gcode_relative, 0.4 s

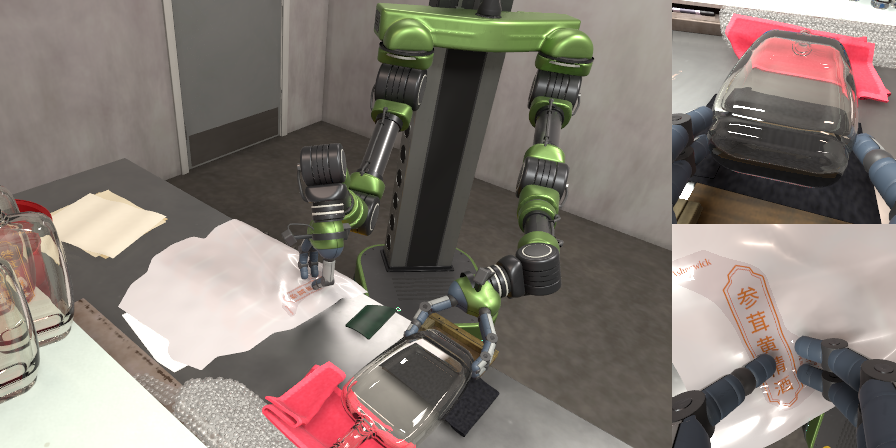R 600 -484 778, -10 -15 -98, -93 -33 15, 14, tips 0 -15 144, 12 17 147, -12 17 146. L 819 -286 806, 69 -63 -35, -67 -74 0, 103, tips 0 60 146, 12 -59 147, -12 -60 147. Camera 1350 -570 1403, -83 13 -55, 11 99 7

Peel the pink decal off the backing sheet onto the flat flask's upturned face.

T1 G91 G1 X3.7 Y1.9 Z0.0 A0.0 B0.0 C0.0 S25.9
T1 M100 (thumb) 0.0 -3.0 0.7
T2 G91 G1 X0.1 Y0.2 Z0.0 A0.0 B0.0 C0.0 S88.0
